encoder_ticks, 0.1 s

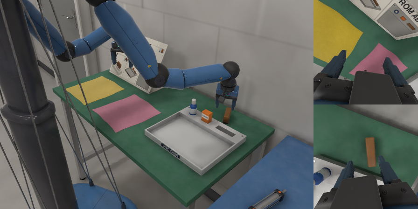R joints 51 23 70 14 -83 -57, 455 -598 91, 29 2 -96, 9 -100 0, 62. L joints -26 26 84 0 -110 26, 532 -3 183, 0 0 -100, 0 -100 0, 94. Torso joints 780. Base. Camera -649 -714 766, 78 33 -53, 39 -92 -1
2633,2312,2842,2210,1098,1401,62,1755,2340,3006,2048,797,2341,94,780,0,0,2048

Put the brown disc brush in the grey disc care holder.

2629,2318,2824,2202,1121,1445,62,1755,2340,3007,2048,797,2341,94,780,0,0,2048
